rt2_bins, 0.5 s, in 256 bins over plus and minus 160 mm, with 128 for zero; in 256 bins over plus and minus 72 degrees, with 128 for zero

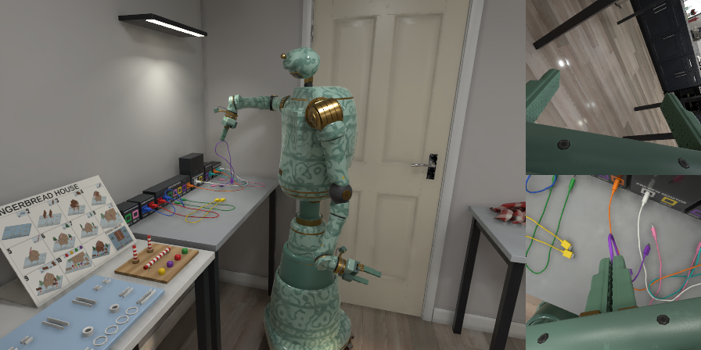R 382 -393 1165, 37 2 -93, 12 -99 2, 2. L -166 320 691, -90 31 -32, -2 69 72, 110. Base. Camera 481 1393 1437, -17 -95 -26, -98 18 1

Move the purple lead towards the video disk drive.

0 121 193 79 129 123 128 255 128 128 128 128 128 128 0 128 128 128
